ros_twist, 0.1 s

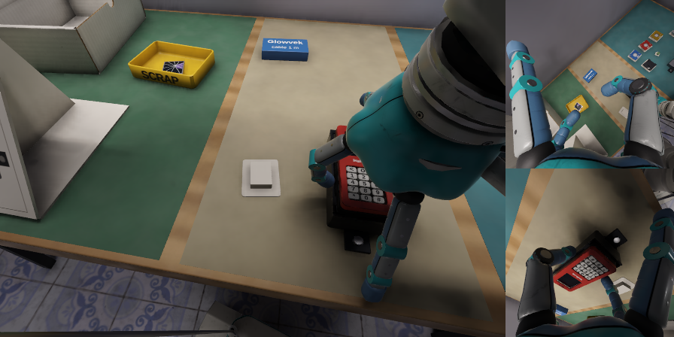R 316 -15 36, 24 7 -97, -24 97 1, 56, tips 0 -35 123, 95 0 109, 0 35 123, -95 0 109. L 420 179 407, 62 -17 -76, 13 -94 32, 45, tips 0 29 111, 95 0 110, 0 -29 111, -96 0 109. Base. Head 24 52. Camera 145 31 237, 56 25 -79, 41 -91 0

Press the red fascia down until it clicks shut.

right_twist: {linear: {x: -0.002, y: 0.008, z: 0.048}, angular: {x: 0.00, y: 0.00, z: 0.00}}
right_gripper: {position: 0.056}
right_thumb: {thumb_x: 0.000, thumb_y: 0.000, thumb_z: 0.000}
right_index: {index_x: 0.000, index_y: 0.000, index_z: 0.000}
right_middle: {middle_x: 0.000, middle_y: 0.000, middle_z: 0.000}
right_ring: {ring_x: 0.000, ring_y: 0.000, ring_z: 0.000}
left_twist: {linear: {x: 0.000, y: 0.000, z: 0.000}, angular: {x: 0.00, y: 0.00, z: 0.00}}
left_gripper: {position: 0.045}
left_thumb: {thumb_x: 0.000, thumb_y: 0.000, thumb_z: 0.000}
left_index: {index_x: 0.000, index_y: 0.000, index_z: 0.000}
left_middle: {middle_x: 0.000, middle_y: 0.000, middle_z: 0.000}
left_ring: {ring_x: 0.000, ring_y: 0.000, ring_z: 0.000}
cmd_vel: {linear: {x: 0.000, y: 0.000}, angular: {z: 0.00}}
head: {pan: 0.00, tilt: 0.00}
